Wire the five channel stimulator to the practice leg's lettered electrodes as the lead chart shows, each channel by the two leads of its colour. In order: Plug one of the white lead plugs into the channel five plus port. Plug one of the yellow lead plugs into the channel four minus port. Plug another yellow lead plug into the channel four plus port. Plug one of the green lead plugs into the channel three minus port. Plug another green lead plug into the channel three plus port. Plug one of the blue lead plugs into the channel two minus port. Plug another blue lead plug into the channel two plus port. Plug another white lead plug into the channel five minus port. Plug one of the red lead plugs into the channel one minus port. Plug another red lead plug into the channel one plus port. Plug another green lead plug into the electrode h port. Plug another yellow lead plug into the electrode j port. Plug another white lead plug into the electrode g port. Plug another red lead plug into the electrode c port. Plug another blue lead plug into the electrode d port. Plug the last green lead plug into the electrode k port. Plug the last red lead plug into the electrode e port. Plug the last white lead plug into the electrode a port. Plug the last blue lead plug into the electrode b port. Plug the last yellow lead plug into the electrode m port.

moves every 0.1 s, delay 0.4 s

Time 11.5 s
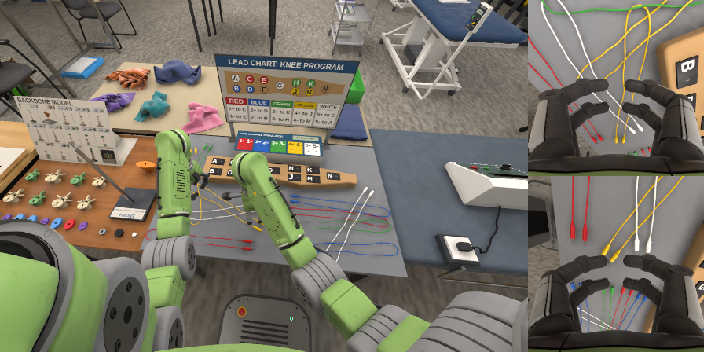C555 R493671330500600500487500599019t518482631i518517630m482517630r482482631e532632268 L437673354500600500548500588019t518518630i518483630m482483630r482517630e449626279

R502499499
hold
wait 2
B504503500
B513511500
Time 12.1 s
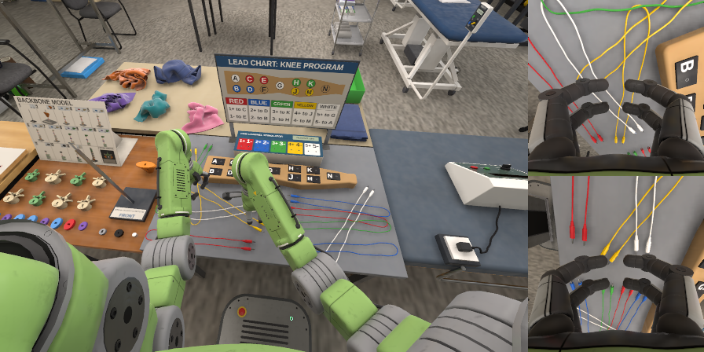C555 R493671330500600500487500599019t518482631i518517630m482517630r482482631e532632268 L437674354500600500548500588019t518518630i518483630m482483630r482517630e449626279

R500499500500501500500 B525521500
B534528500
B537531500
B534529499
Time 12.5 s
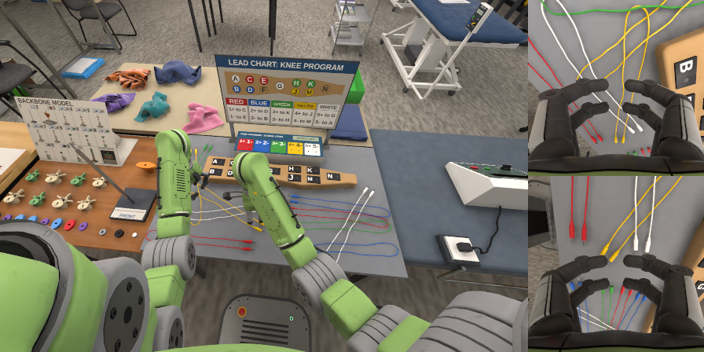C555 R493671331500600500487500599019t518482631i518517630m482517630r482482631e532632269 L437673354500600500548500588019t518518630i518483630m482483630r482517630e449626279

B525522499
B512510500
hold
hold
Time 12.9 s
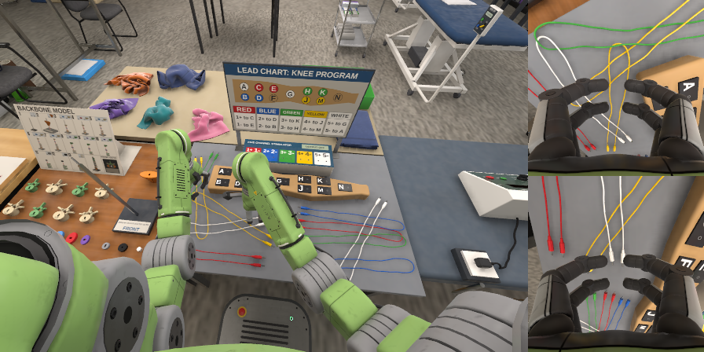C555 R493671330500600500488500599019t518482631i518517630m482517630r482482631e534632265 L437674353500600500548500588019t518518630i518483630m482483630r482517630e451626276

hold
hold
hold
hold
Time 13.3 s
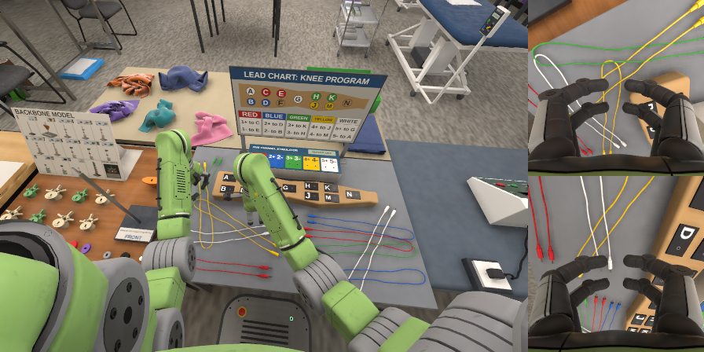C555 R494671329500600500488500599019t518482631i518517630m482517630r482482631e534632266 L438673352500600500548500588019t518518630i518483630m482483630r482517630e450626277

hold
hold
hold
hold
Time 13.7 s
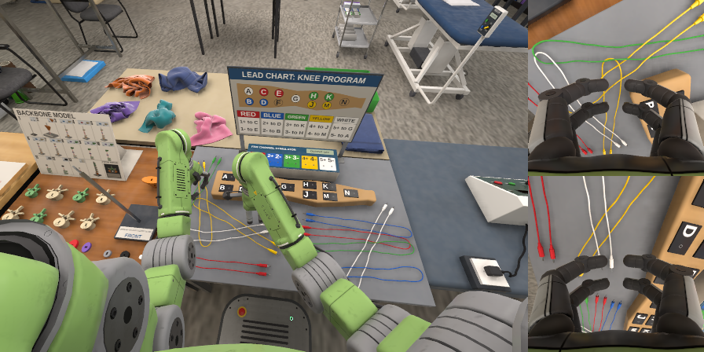C555 R493671330500600500488500599019t518482631i518517630m482517630r482482631e533632268 L437674354500600500548500588019t518518630i518483630m482483630r482517630e449626279

R500509499
R500517497
R501520495500501500500
R501520495
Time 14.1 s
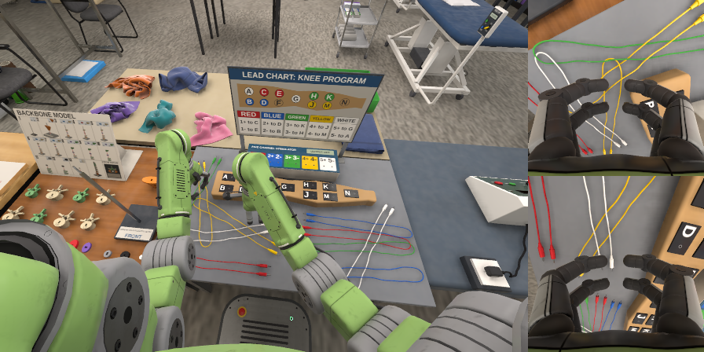C555 R493671330500600500488500599019t518482631i518517630m482517630r482482631e532632268 L437673354500600500548500588019t518518630i518483630m482483630r482517630e449626279

R502521494
R502520494
R501520495
R501520496501501501500
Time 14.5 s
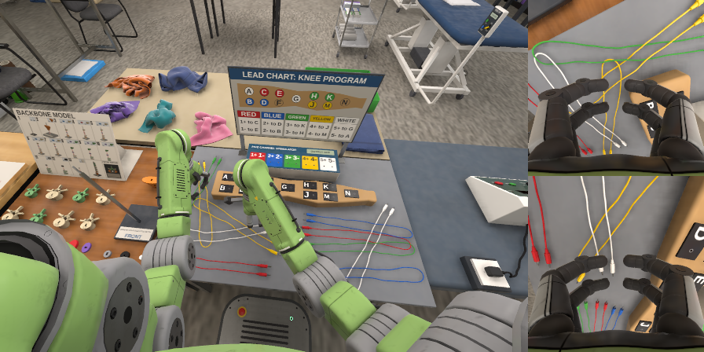C555 R493678329500600499489501599019t518482631i518517630m482517630r482482631e533634266 L437674353500600500548500588019t518518630i518483630m482483630r482517630e449626278

R501521496
R501519495
R501511496
R501503498
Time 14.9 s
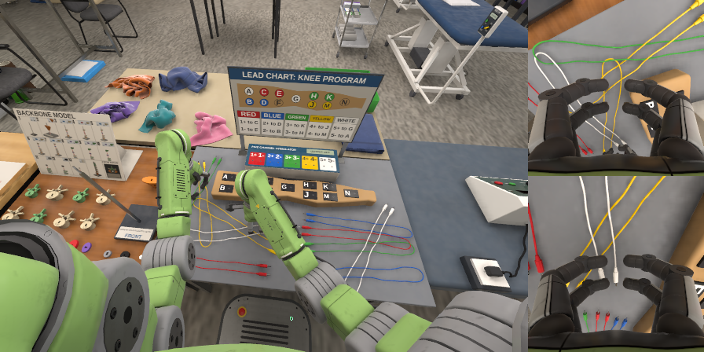C555 R493687327500600500489500599019t518482631i518517630m482517630r482482631e534638264 L437674354500600500548500588019t518518630i518483630m482483630r482517630e449626279

hold
hold
R501501499
R501502499
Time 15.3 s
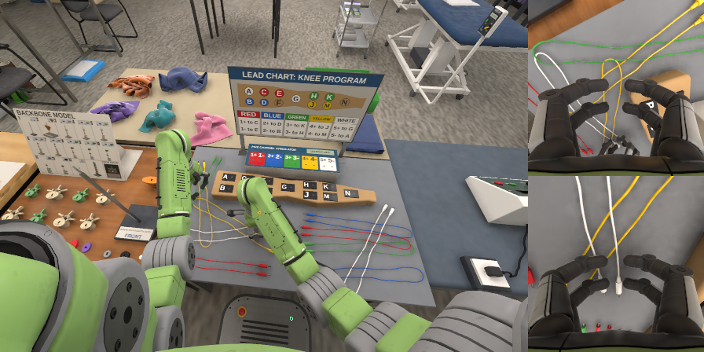C555 R493694326500600500490500599019t518482631i518517630m482517630r482482631e536640262 L437674354500600500548500588019t518518630i518483630m482483630r482517630e449626279

R501504499
R501504500
R501504500
R501503499500501500500
R501504499
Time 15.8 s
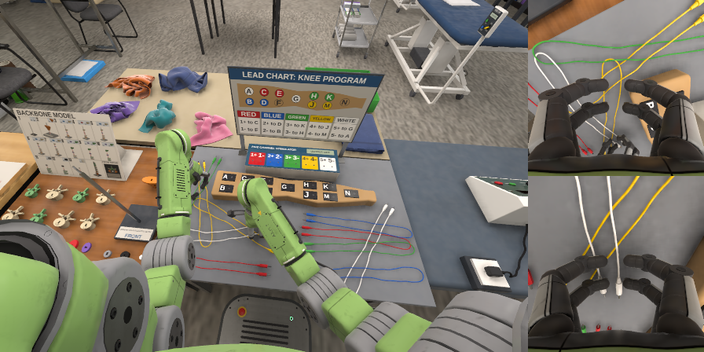C555 R493694326499600500490500599019t518482631i518517630m482517630r482482631e536640262 L437674354500600500548500588019t518518630i518483630m482483630r482517630e449626279

R500504499500500500500
R500504499
R501505498
R502506498
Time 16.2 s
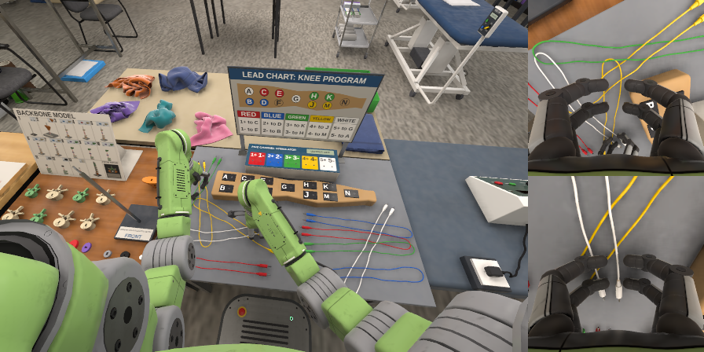C555 R494696326500600500491500600019t518482631i518517630m482517630r482482631e536641262 L437674354500600500548500588019t518518630i518483630m482483630r482517630e449626279

R501499499
R502498499r500497503
hold
hold
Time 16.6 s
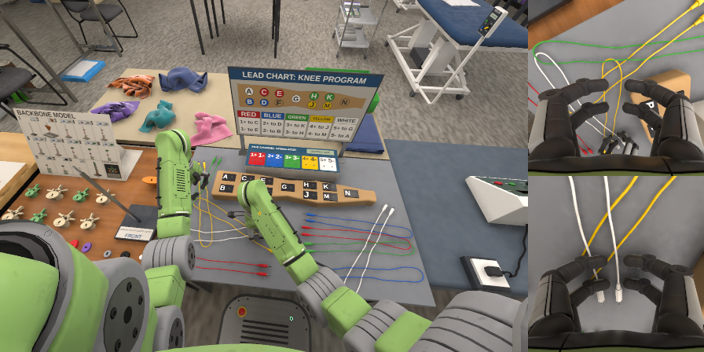C555 R493698327500600500490500600019t518482631i518517630m482517630r482484629e536641262 L437674354500600500548500588019t518518630i518483630m482483630r482517630e449626279

hold
hold
hold
hold
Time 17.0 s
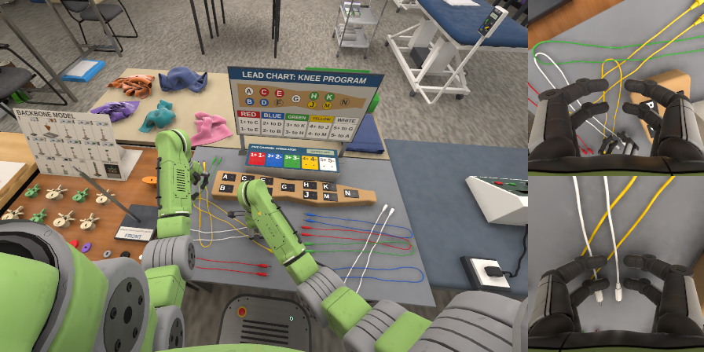C555 R493697326500600500490500600019t518482631i518517630m482517630r482483631e536641262 L437674354500600500548500588019t518518630i518483630m482483630r482517630e449626279

R503499501
R506498502
R513499501500499500500
R519500498
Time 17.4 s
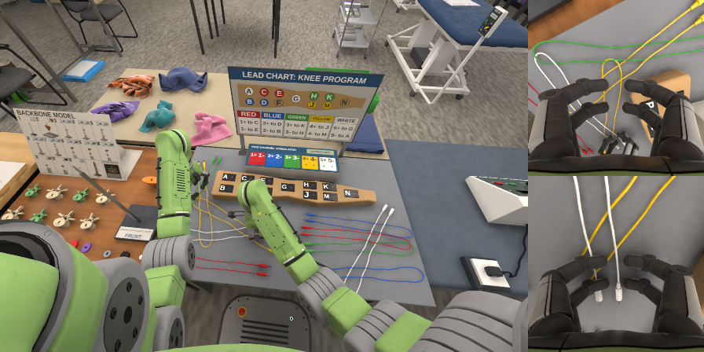C555 R493697326500600500490500600019t518482631i518517630m482517630r482482631e536641262 L437674354500600500548500588019t518518630i518483630m482483630r482517630e449626279

hold
R501500499
R496501500
R497502500r500500499
